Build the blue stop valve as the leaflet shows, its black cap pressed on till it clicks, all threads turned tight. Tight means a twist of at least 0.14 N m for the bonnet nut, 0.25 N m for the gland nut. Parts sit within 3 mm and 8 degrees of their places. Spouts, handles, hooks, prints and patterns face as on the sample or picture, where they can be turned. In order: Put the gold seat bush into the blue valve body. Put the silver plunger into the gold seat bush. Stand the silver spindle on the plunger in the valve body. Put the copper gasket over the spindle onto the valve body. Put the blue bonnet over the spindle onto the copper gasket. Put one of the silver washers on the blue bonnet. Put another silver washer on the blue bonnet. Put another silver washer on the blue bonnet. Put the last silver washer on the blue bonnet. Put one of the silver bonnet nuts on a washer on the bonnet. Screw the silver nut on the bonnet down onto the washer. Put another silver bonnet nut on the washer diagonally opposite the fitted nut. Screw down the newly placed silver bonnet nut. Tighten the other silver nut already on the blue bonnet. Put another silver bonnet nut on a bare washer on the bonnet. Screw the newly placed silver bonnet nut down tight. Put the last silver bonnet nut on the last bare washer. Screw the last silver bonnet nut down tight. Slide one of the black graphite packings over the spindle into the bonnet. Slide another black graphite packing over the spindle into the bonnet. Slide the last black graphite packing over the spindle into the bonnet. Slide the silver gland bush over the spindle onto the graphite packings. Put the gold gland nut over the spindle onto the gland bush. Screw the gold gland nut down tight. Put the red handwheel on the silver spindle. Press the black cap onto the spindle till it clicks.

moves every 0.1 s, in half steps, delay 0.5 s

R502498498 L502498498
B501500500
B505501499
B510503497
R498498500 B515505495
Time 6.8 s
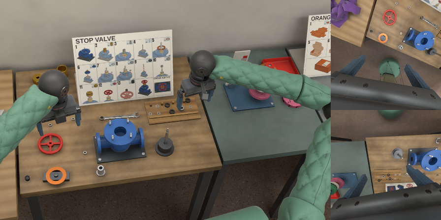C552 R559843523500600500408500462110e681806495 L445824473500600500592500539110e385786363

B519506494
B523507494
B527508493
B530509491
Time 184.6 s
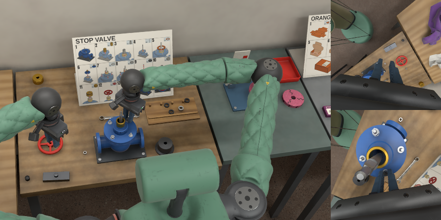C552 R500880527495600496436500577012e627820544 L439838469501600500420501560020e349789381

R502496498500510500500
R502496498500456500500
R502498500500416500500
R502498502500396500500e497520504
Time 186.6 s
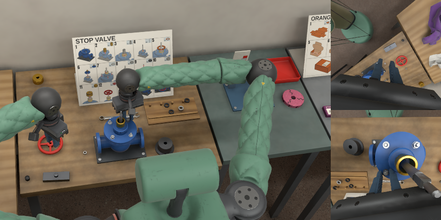C552 R499880527503600494409500458020e623823546 L439838469500600500420501560020e349789381

R504498499500602500496
R504498498500610502500e514494496
R504498498502614502500
R504498498500614500500
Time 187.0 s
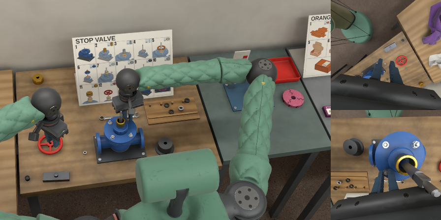C552 R499880527502600493404500474012e623822546 L439838469501600500420501560020e349789381

R504498498500614500500e506492497
R504498498500612500500
R504498498500612500500
R504498498500606500500e496486499
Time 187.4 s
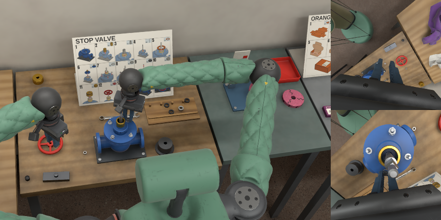C552 R500880527497600494408500540012e626820545 L439838469500600500420501560020e349789381

R502498498500582500510
R502498498500546500508
R502498498500498500500
R502498500500448500500
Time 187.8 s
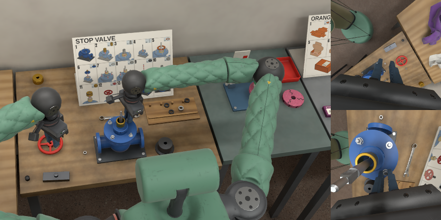C552 R500880527493600498474500597012e628818544 L439838468501600500420501560020e349789381

R502496500500412500500
R502496500500394500500e495518505
R502496500500388500500
R502498500500388500500
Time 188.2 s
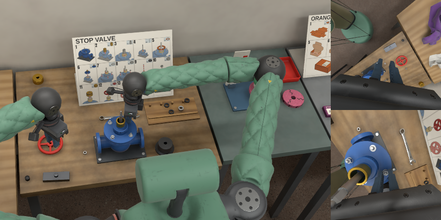C552 R500880527493600500499500600021e628816544 L439838469501600500420501560020e349789381

R502498498500388500500e485516506
R500498498500386500500
R500496500500386500500
R502498500500390500500e483516506
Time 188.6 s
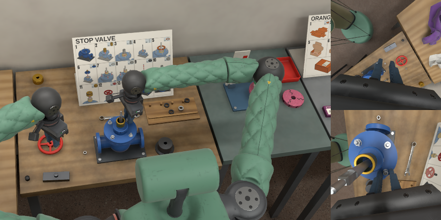C552 R500880527495600495428500570020e628819544 L439838469500600500420501560020e349789381

R502498500500400500489
R502498498500430500500
R502498498500470500500
R504498498500524500500e498498500
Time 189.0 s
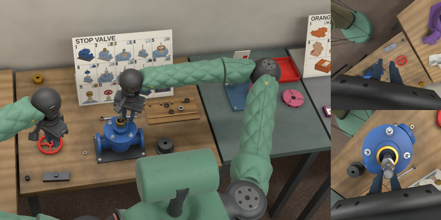C552 R499880527500600493400500506020e625821545 L439838469501600500420501560020e349789381

R504498498500570500500
R504498498500598500496
R504498498500610500500e510494497
R504498498500614500500
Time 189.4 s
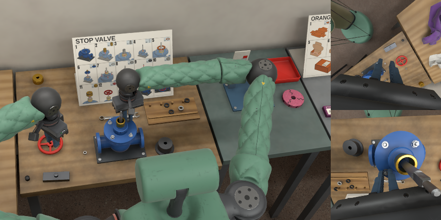C552 R499880527503600494409500458012e623823546 L439838469501600500420501560020e349789381

R504498498500612500500
R504496498500614500500e508492497
R504496498500616500500
R504496498500610500500
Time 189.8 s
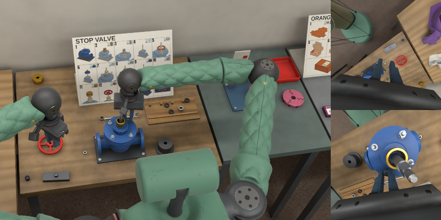C552 R500880527499600493401500517012e625821545 L439838469500600500420501560020e349789381

R502496498500606500500e496486499
R502496498500588500510
R502496498502556500508
R502496498500510500500
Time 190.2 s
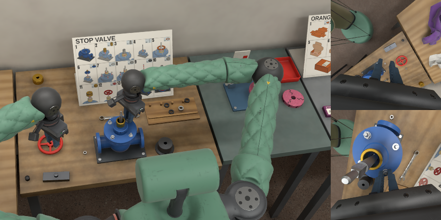C552 R500880527494600497453500588012e628818544 L439838468501600500420501560020e349789381

R502498498500456500500
R504498499500418500500
R502498500500396500500e495516505
R502496500500388500500
